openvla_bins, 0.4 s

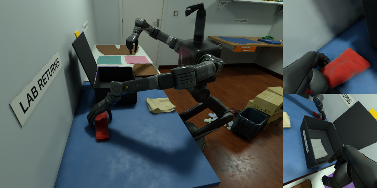R -65 -334 1149, -6 84 53, -57 41 -71, 24, tips 15 20 124, 15 74 126, 7 43 74, -10 40 66, -22 39 60. L -221 140 804, -5 85 53, 97 -9 23, 87, tips 15 4 124, 20 -98 125, 4 -98 125, -12 -98 121, -28 -98 105. Base. Camera 577, 5 -84 -53

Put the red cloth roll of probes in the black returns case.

128 128 128 128 128 128 63 128 128 128 128 128 128 128 128 128 128 128 128 128 128 128 128 128 128 128 128 128 199 128 124 128 128 130 128 128 129 128 128 130 128 128 130 129 128 128 128
